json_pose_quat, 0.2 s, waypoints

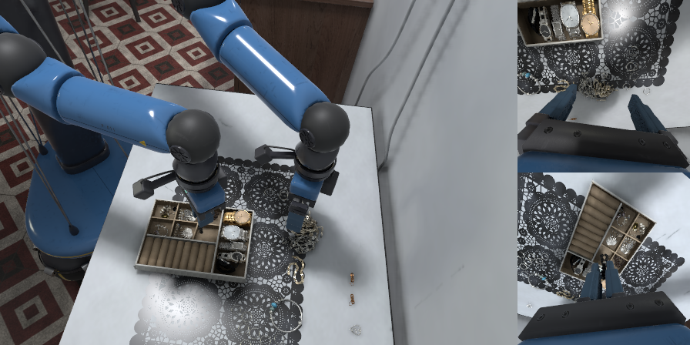R 622 53 98, 0 0 -100, -99 13 0, 13. L 714 224 87, 0 1 -100, -49 87 1, 94. Camera 944 -126 745, -42 41 -81, 63 77 6
{"right": {"position": [0.622, 0.053, 0.098], "rotation": [0.000, -0.660, 0.751, 0.001], "gripper": 0.013}, "left": {"position": [0.714, 0.224, 0.087], "rotation": [0.000, -0.252, 0.968, 0.003], "gripper": 0.094}}

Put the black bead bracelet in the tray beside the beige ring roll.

{"right": {"gripper": 0.009}}
